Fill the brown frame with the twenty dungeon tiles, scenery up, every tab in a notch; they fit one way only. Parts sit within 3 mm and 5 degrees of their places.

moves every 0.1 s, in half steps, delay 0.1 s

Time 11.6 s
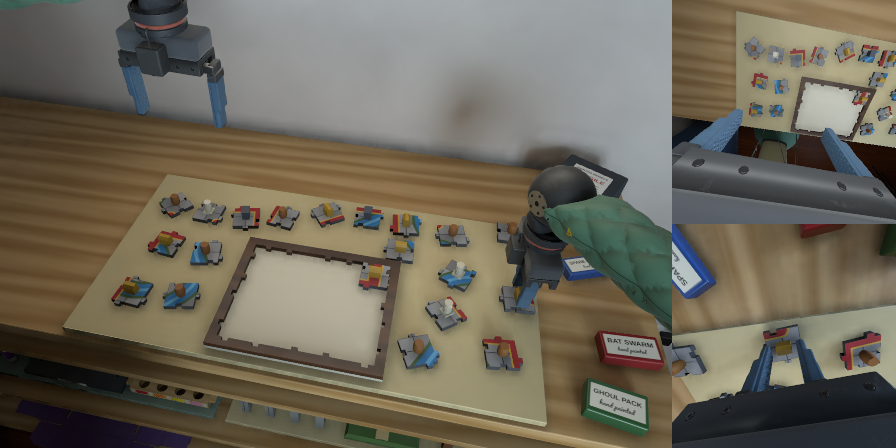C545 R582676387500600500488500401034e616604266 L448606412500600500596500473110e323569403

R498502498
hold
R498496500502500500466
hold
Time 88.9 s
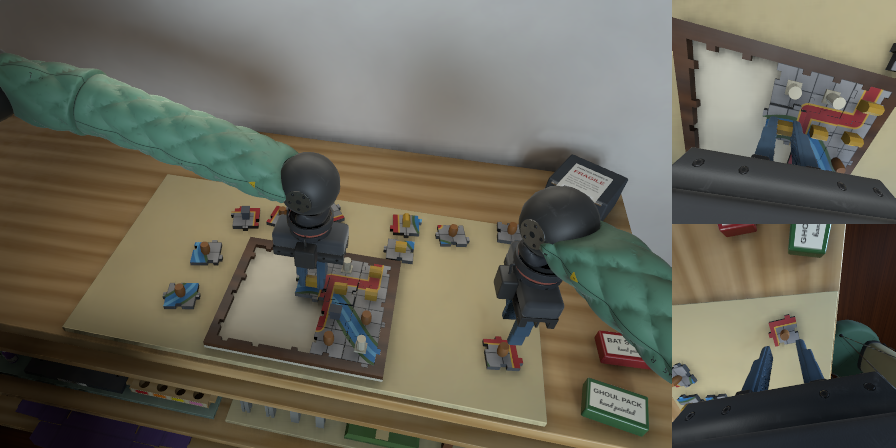C545 R569662361500600500494500400033e617612244 L495674391500600499598500480019e373598420

L498486498e509492498
Le506496499
hold
hold
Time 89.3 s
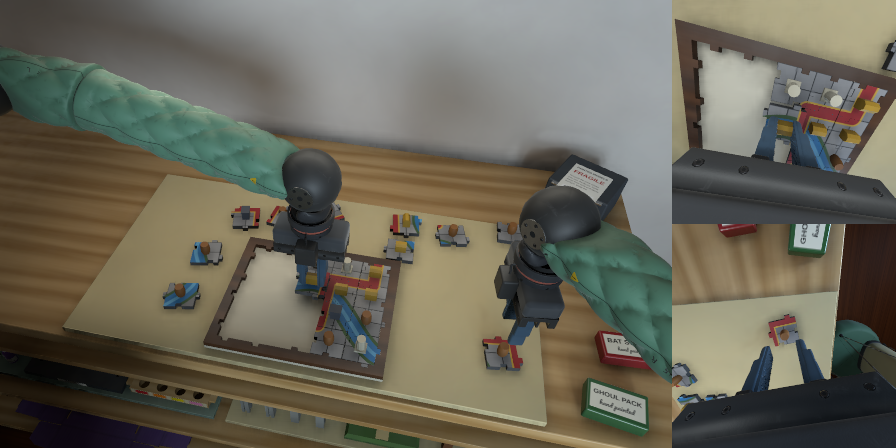C545 R569662361500600500494500400033e617612244 L495672391500600499598500480019e373595419

hold
L498500500502500500500
L496502499
L497502497
L498502498
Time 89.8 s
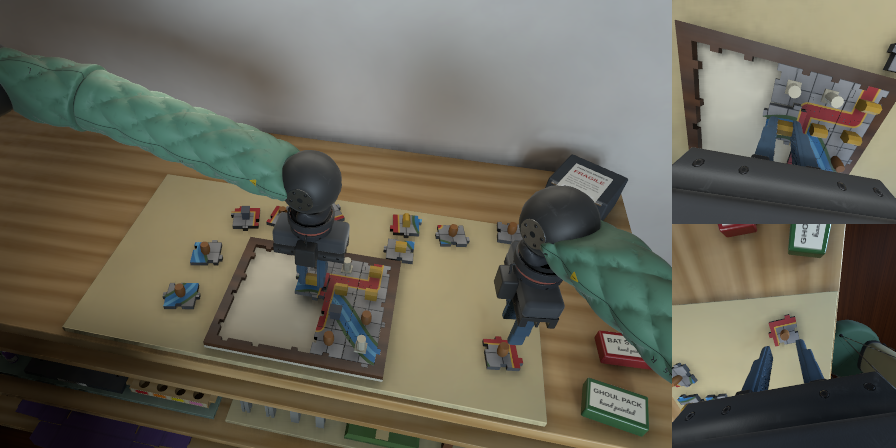C545 R569662361500600500494500400033e617612244 L494673391500600500598500480019e373595419

L497502497
L497502497500498500500
L498500498500500500500
L500498498500504500500
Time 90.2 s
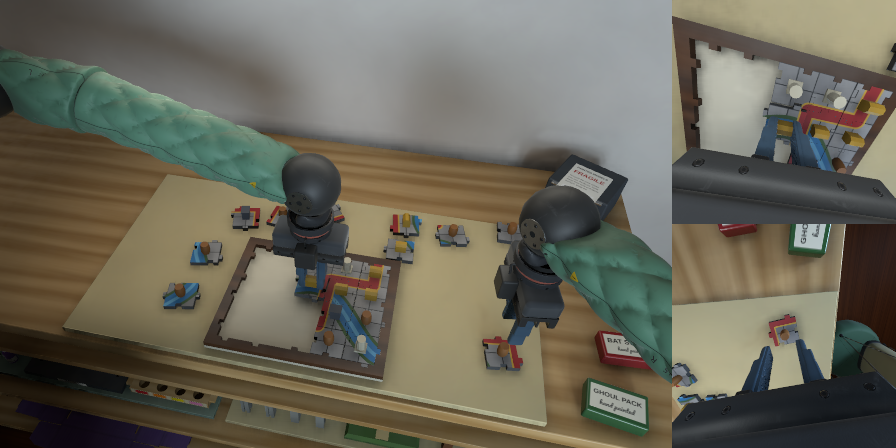C545 R569662361500600500494500400033e617612244 L494674391500600500598500480019e373596419

L500498500500502498500
L500500502500496498500
L495500503500498500500
L494500501500504500500
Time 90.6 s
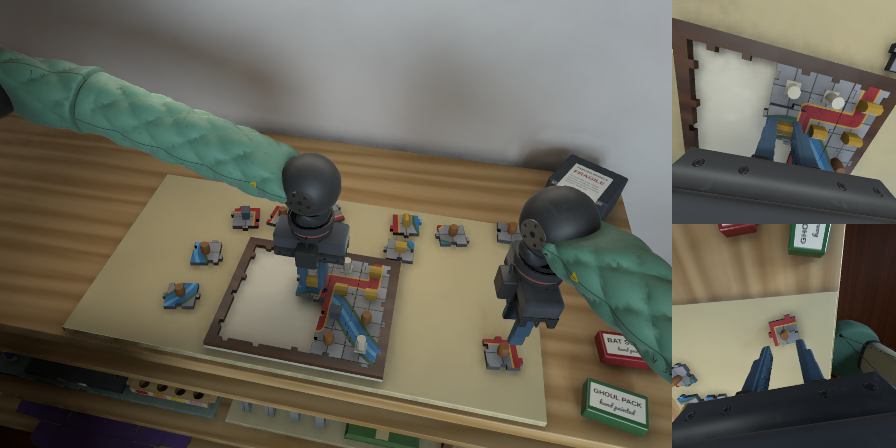C545 R569662361500600500494500400033e617612244 L495674391500600500598500480019e373596420

L496504499
L498506498502500500500
L498506498
L498504498500498500500
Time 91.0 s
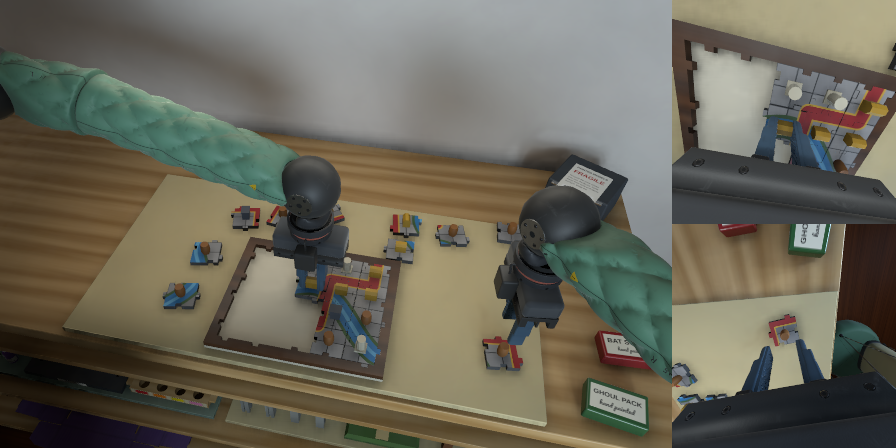C545 R569662361500600500494500400033e617612244 L495675391500600501598500479019e373597420

L498502498
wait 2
L498498500500500500510
L498498500500500500509
hold
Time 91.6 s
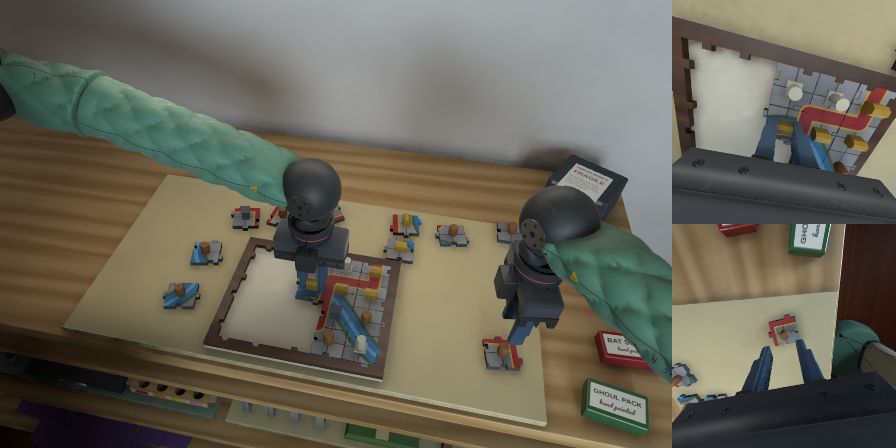C545 R569662361500600500494500400033e617612244 L495676391500600500598500480019e374597420

hold
hold
hold
R498498498 L497488497500500500506
R498500498 L498470498
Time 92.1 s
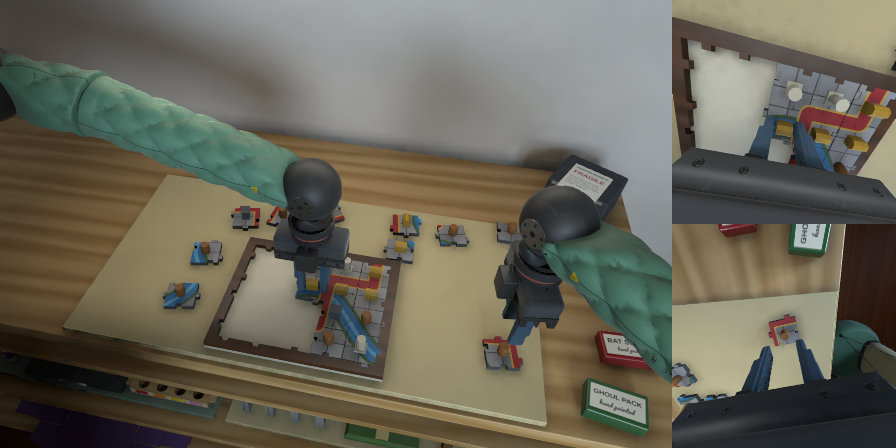C545 R569662361500600500494500400033e617612244 L495676391500600500598500480028e374597420

R497506497 L498448500
R497516497 L496430499
R497522497 L479438501
R497524497 L452464505500496500500e460484497
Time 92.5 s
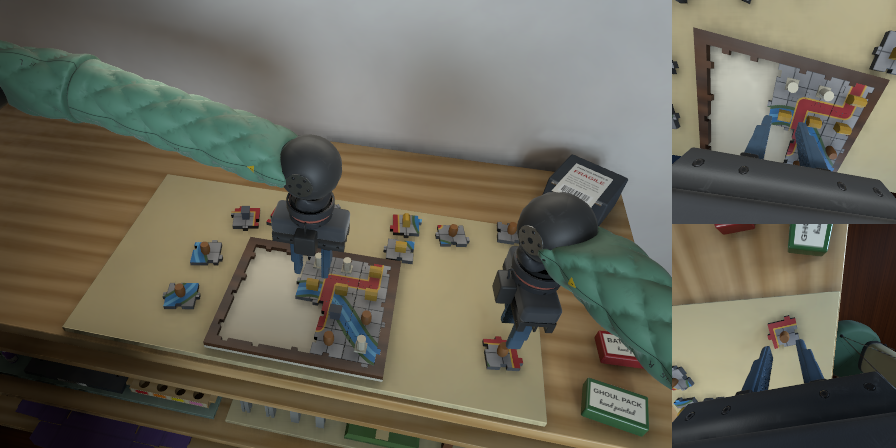C545 R569665360500600500494500400033e617613244 L494665391500600500598500480034e373593419

R496520499 L419486512500494498500e427494498
R496508499 L390494516500492500500e396504497
R496502499 L368496519500488500500e377510491
L360498520500488500500e367512482
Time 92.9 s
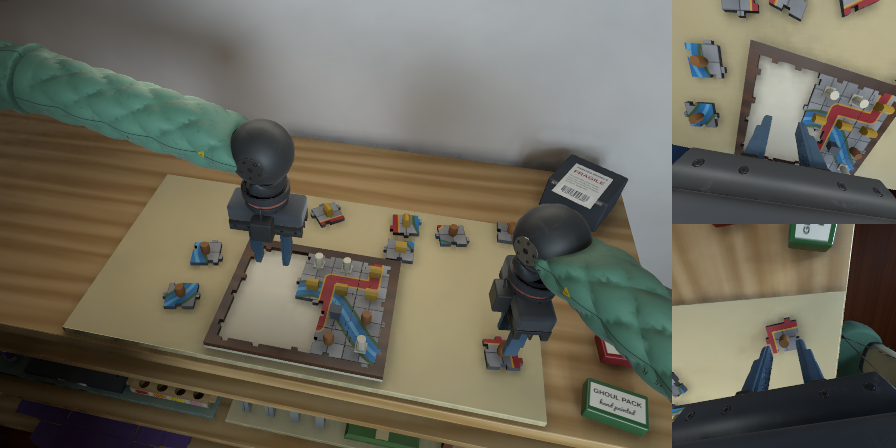C545 R569669360500600500494500400033e618613244 L475662395500600501599500485034e355590418

L362498520500488500500e366514474
L362498520498488502500e366518466
L364498521498488502500e370518458
L373498518500490502500e379518454
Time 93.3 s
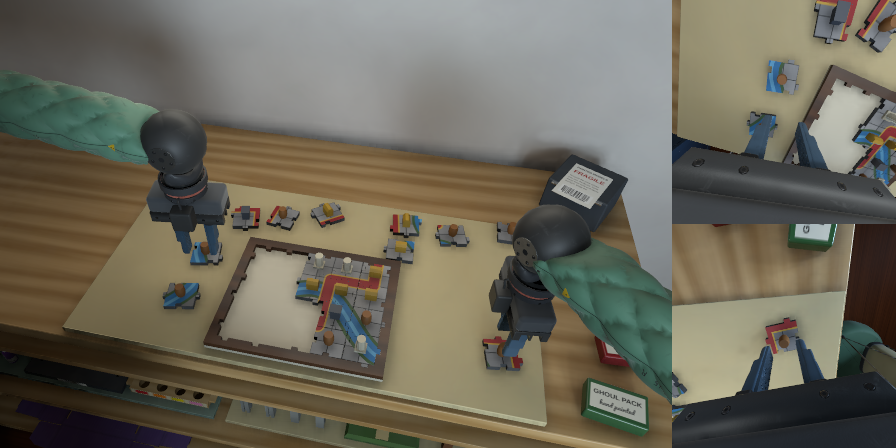C545 R569669360500600500494500400033e618614244 L445662399501600500600499494034e323592412

L392498516500492502500
L424498511500494500500
L456498506500496500500
L479498501
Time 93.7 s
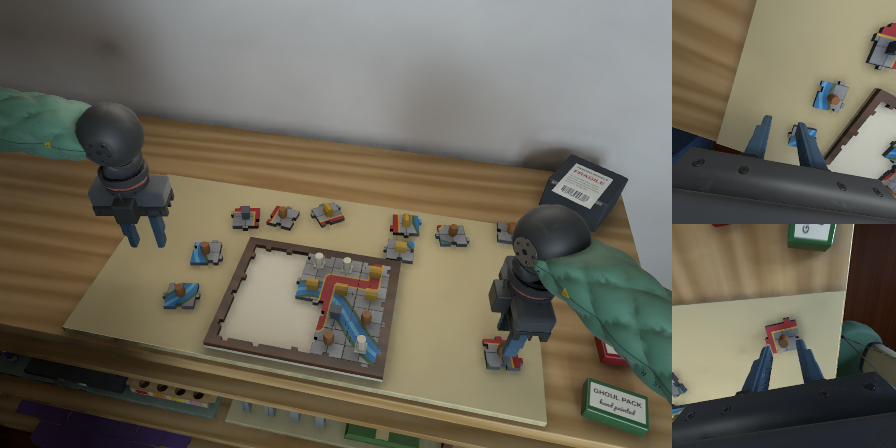C545 R568669360500600500494500400033e618614244 L425662403501600500600499500034e300596402

hold
L498498500
hold
hold
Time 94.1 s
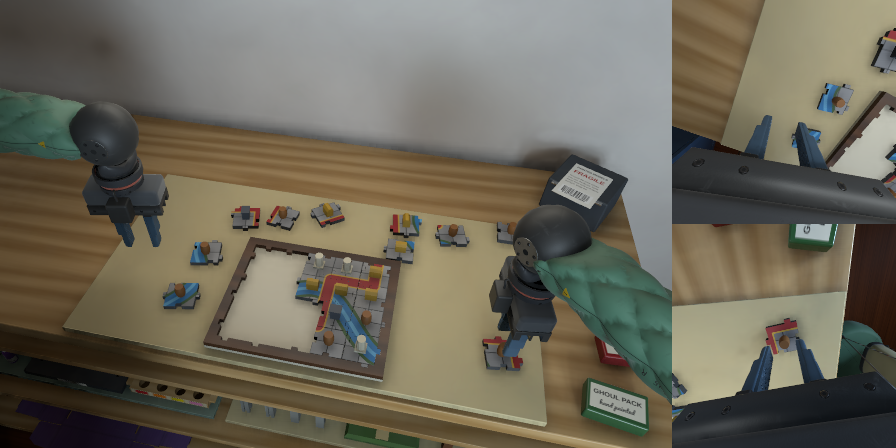C545 R569669360500600500494500400033e618614244 L424662403500600500600500500034e297596401

hold
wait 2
R499496496
hold
R498496498 L498498498
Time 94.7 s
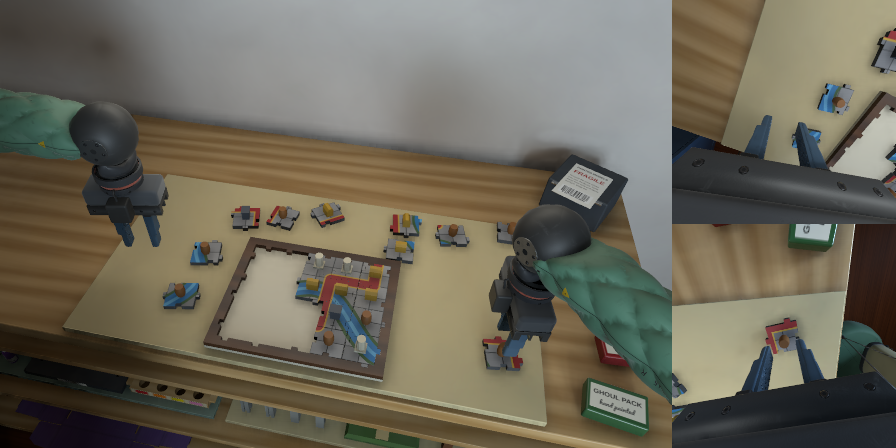C545 R569669360500600500494500400033e618614244 L423662403500600500600500500034e297596401

hold
hold
R498508500
R498520500
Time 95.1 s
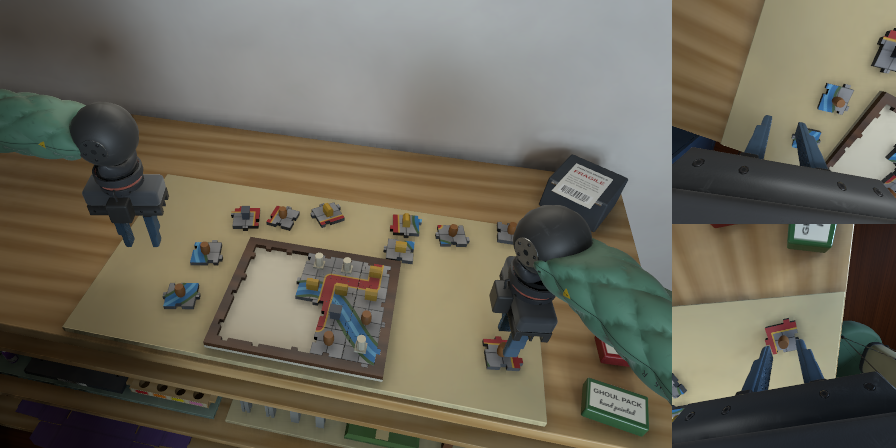C545 R569669360500600500494500400033e618614243 L424662403500600500600500500034e298596401

R498528500
R498530500 L498498500
R498522500
R498512498
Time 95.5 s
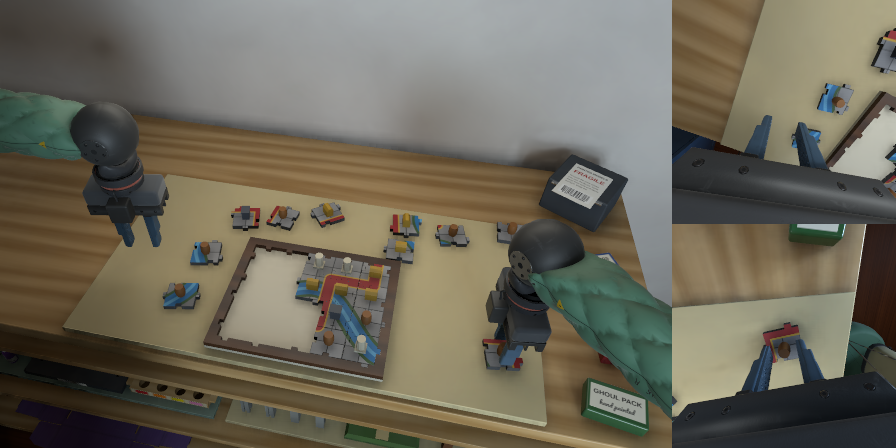C545 R569676360500600500494500400033e618615244 L424662403500600500600500500034e298596401

R498504498
hold
hold
R498496500500500500466
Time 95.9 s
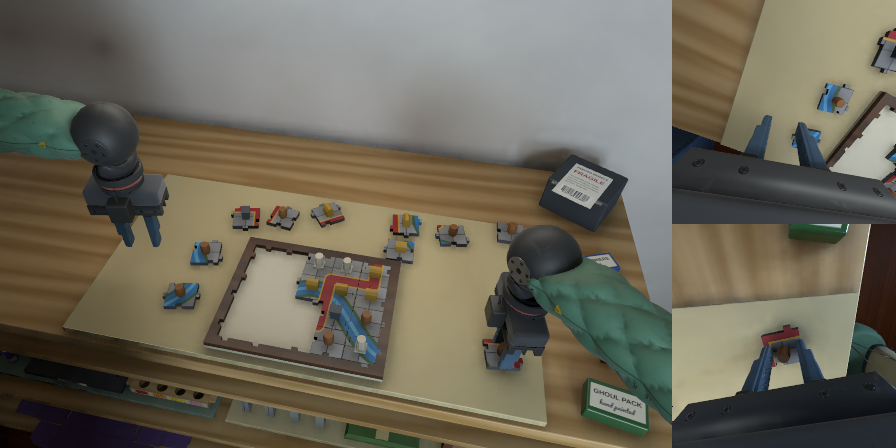C545 R569678360500600500494500400033e618616244 L424662403500600500600500500034e298596401

hold
hold
hold
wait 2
R496478499
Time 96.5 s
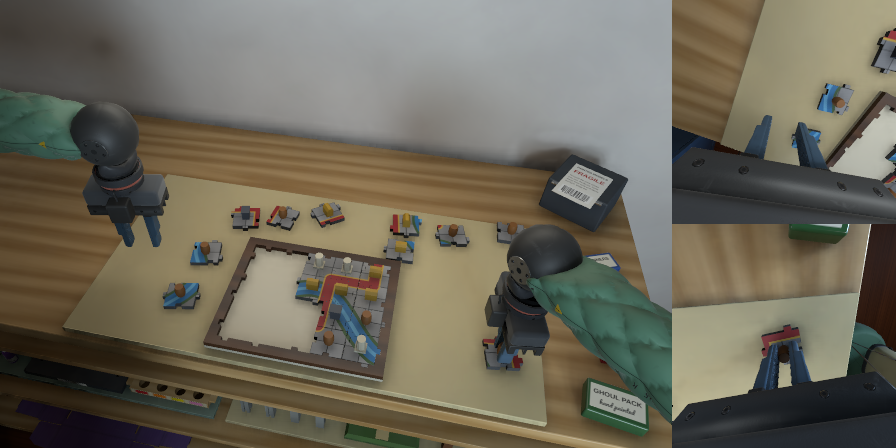C545 R569678360500600500494500400015e618616244 L424662403500600500600500500034e298596401

R496458499e500484508
R487440501500506500500e498474516
R474432504500516500500
R442450511500534500500
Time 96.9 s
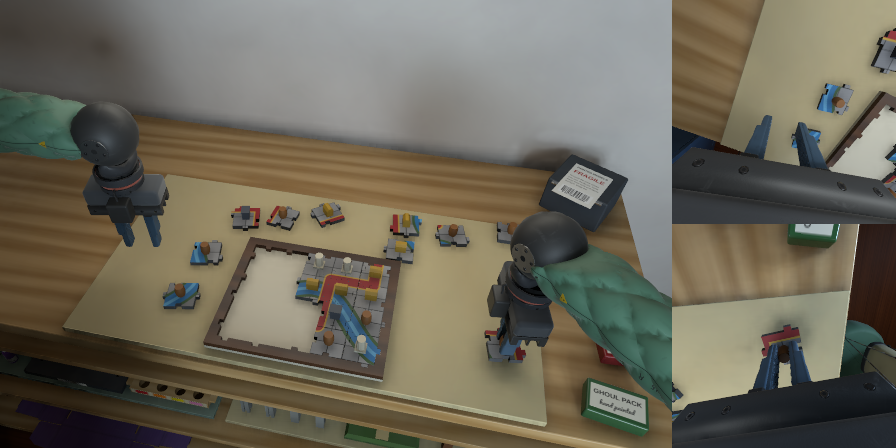C545 R568670361500600500492500400015e618613244 L424662403500600500600500500034e298596401

R412476519500554500500
R390492524498570500500
R381496526500576500500e486440608
R377498527502576500500e481438611
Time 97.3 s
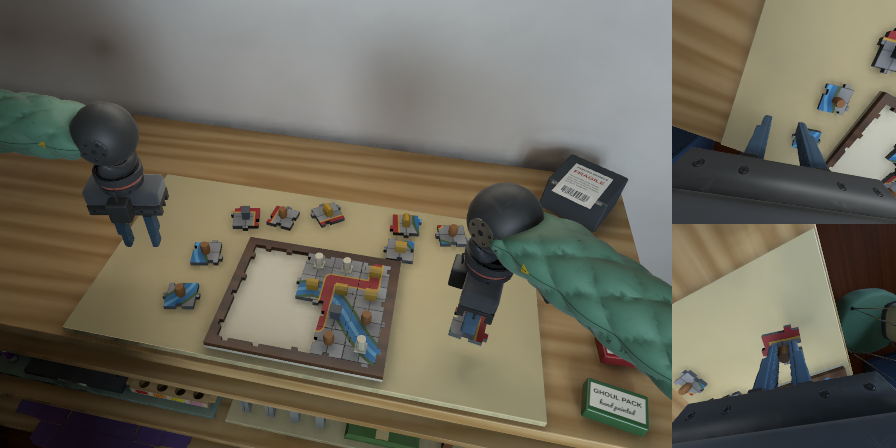C545 R551664365500600500455500411015e617605258 L424662403500600500600500500034e298597401

R373496527502578502500e474440617
R375496527500580502500e466444624
R377496527500578500500e460444624
R377498526502578500500e447446625
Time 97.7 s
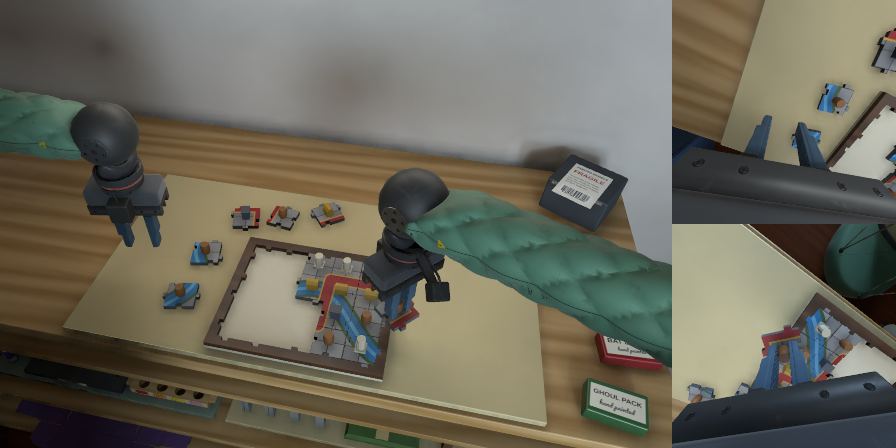C545 R524664371500600500413500451015e611591282 L424662403500600500600500500034e298596401

R381500526502576500500e442450622
R394504523502568502500e440462611
R416514518500552502500e449474591
R446526510500534502500
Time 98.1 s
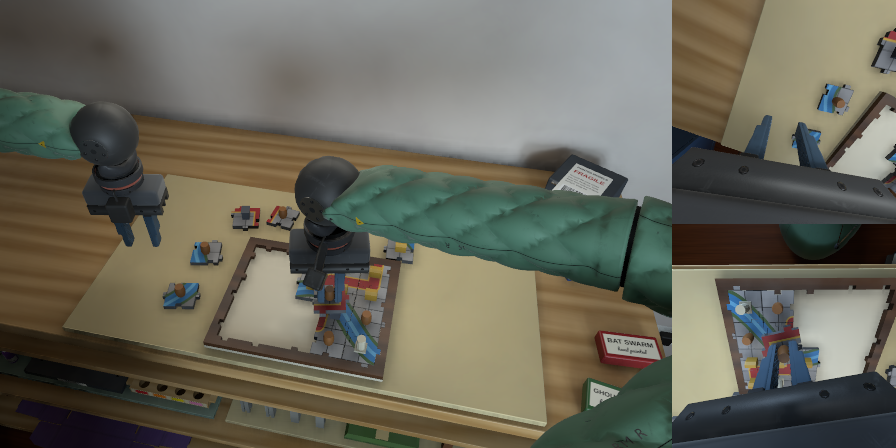C545 R499665377501600500400501504015e600580307 L423662403500600500600500500034e298596401

R474532504502518500500
R492528500
R500520498
R500512498
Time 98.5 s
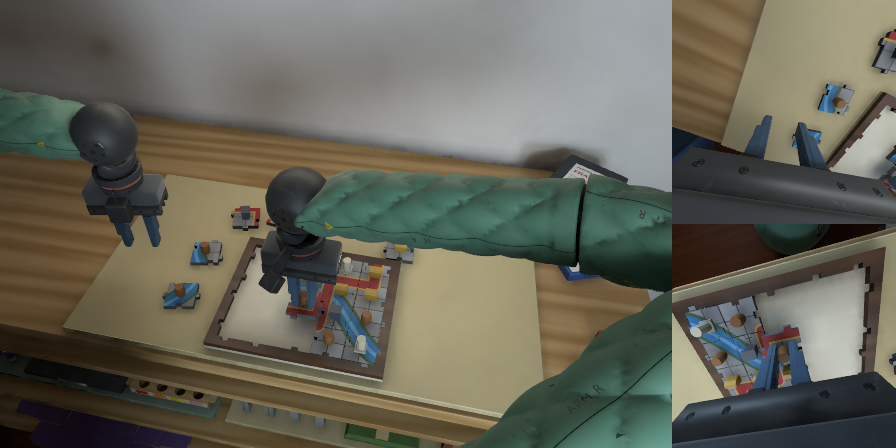C545 R492671379500600500402500521015e595579316 L423662403500600500600500500034e298596401

R500506498
hold
hold
hold
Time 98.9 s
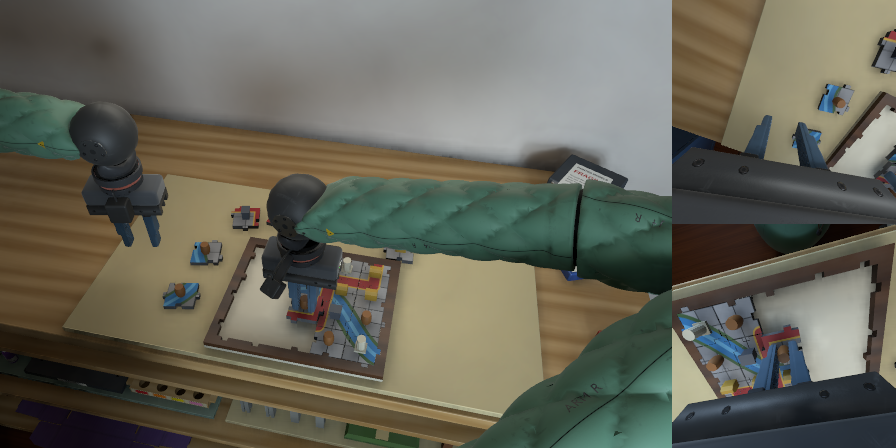C545 R492673379500600500402500520015e595581317 L423662403500600500600500500034e298596401

hold
hold
R500498498
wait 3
R500498498500502500500
R500500498
R500502498
R498500498500498500500
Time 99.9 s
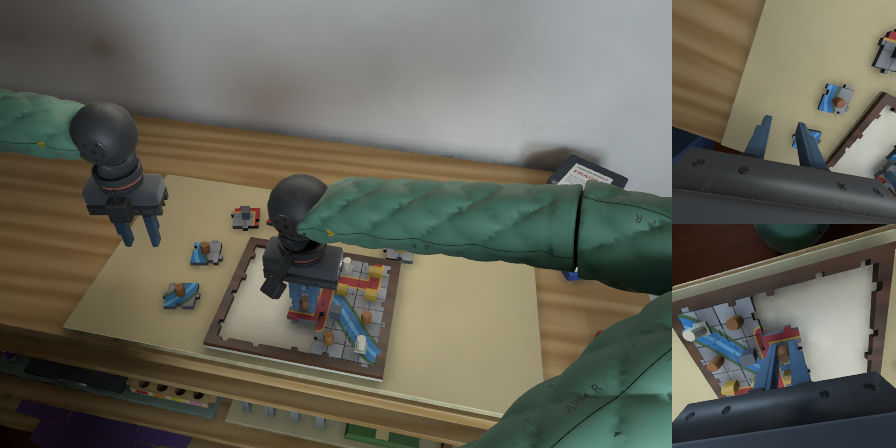C545 R492674379500600500402500521015e595581316 L423662403500600500600500500034e298596401

R498500498500500500500
R501498496500504500500
R503498497500502500500
R502498498500496500500
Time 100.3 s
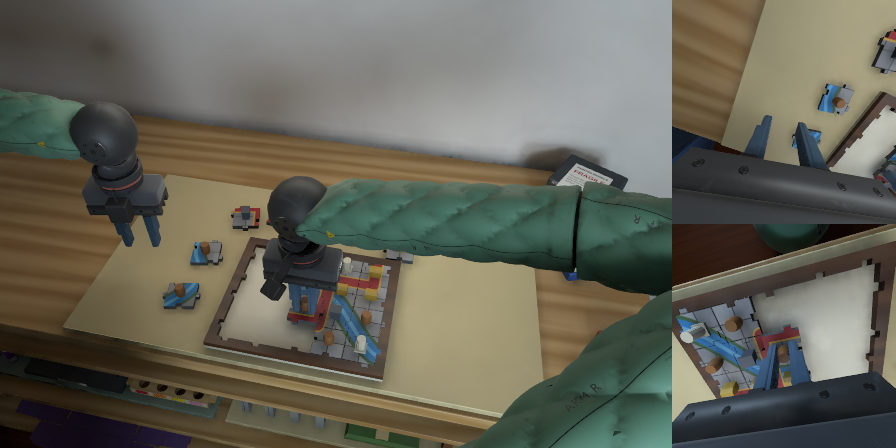C545 R492674379500600500402500522015e595581317 L423662403500600500600500500034e298596401

R500498500500498500500
R500500502500504500500
R498502500500502500500
R498504498
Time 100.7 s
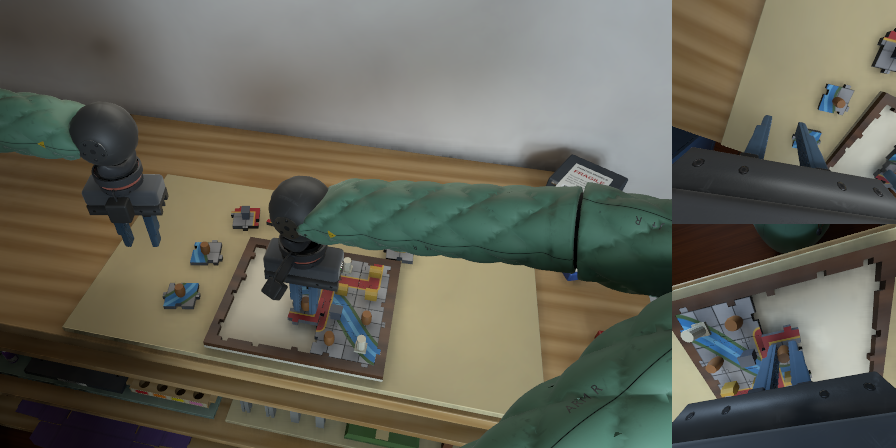C545 R492674379500600500402500522015e595582317 L423662403500600500600500500034e298596401

R499506496
R499506496
hold
hold
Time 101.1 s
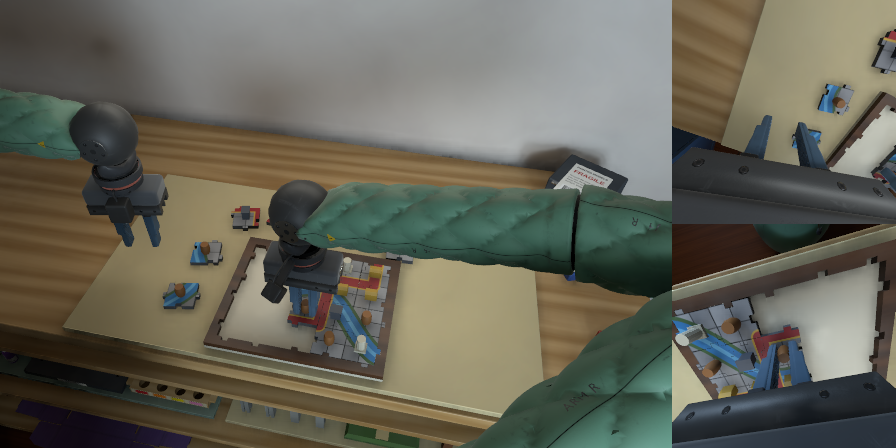C545 R492676379500600500402500522015e595582317 L423662403500600500600500500034e298596401

R500498498500500500510
R500498498500500500509
hold
hold
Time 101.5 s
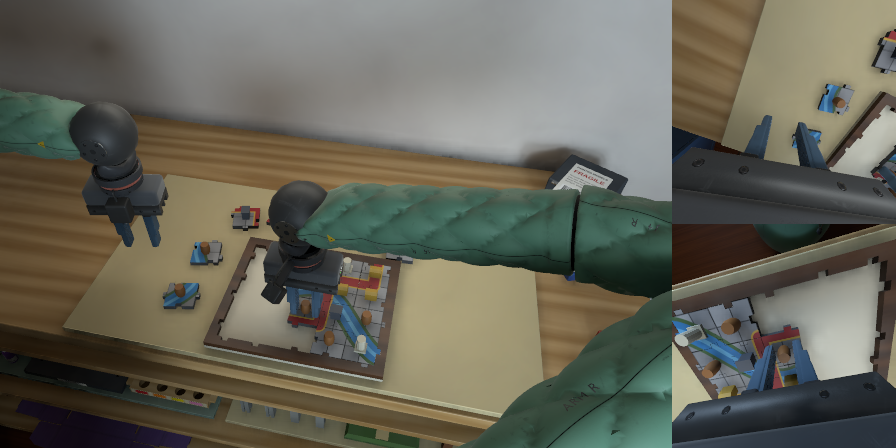C545 R492676379500600500402500522025e595582317 L423662403500600500600500500034e298596401

R500498498500500500509
R500488498e497496503
R498474498e498488498
R498458500e497486495
R500446502500498500500e497484493
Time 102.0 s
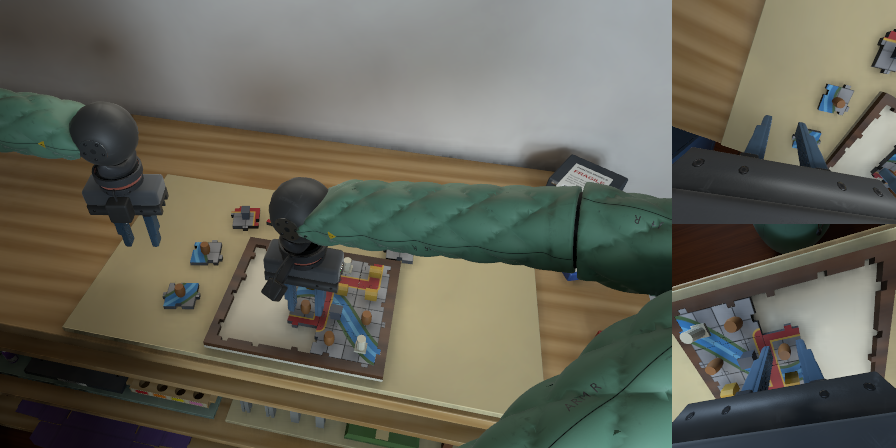C545 R492674379500600500402500522033e595581316 L423662403500600500600500500034e298596401

R495456521500482500500e491492510
R487476548500462500500e477498538
R479492583500440500500e465510566
R472496613500420500500e454520584
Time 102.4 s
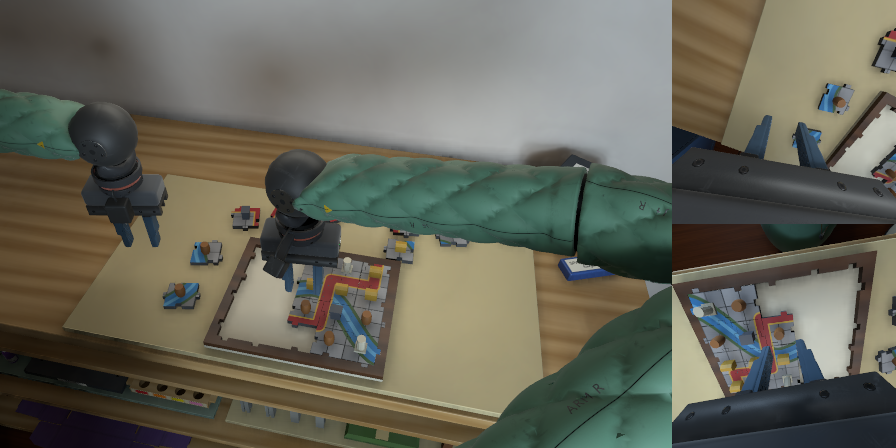C545 R491666384500600500400500508033e593578318 L423662403500600500600500500034e298596401

R470500624500408500500e449528591
R468498632502402500500e442534593
R469498626502406500500e443538588
R473502621502410500500e440540585
